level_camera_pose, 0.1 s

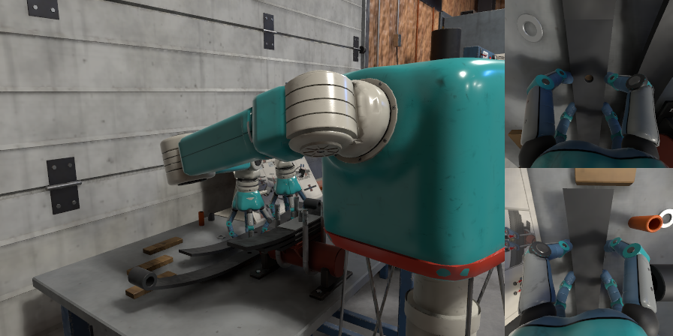R 108 352 1157, 10 99 12, 12 11 -99, 58, tips 0 -38 123, 35 0 123, 0 34 122, -38 0 123. L -18 362 1004, 1 100 -1, 99 -1 10, 58, tips 0 36 123, 36 0 122, 0 -36 122, -36 0 123. Base. Camera 381, 0 17 98, 100 3 0
R527588539510599512512511401058t500500500i500500500m500500500r500500500 L495590501501600499599499510058t500500500i500500500m500500500r500500500 B500500500

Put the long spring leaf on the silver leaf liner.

R527587540510599512512511401043t500522493i469500487m500469487r532500488 L495589501501600499599499510043t500475491i466500485m500534485r534500485
